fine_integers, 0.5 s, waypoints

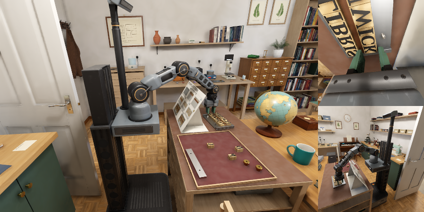R 607 202 53, 1 0 -100, -99 -12 -1, 37. Base. Camera 153 -907 574, 3 93 -38, 100 -5 -3
60685,20239,5264,-23448,20862,-102,3734,0,0,0

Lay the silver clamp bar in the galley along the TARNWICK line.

58674,1507,6099,-23451,20880,-82,4013,-1,-1,3
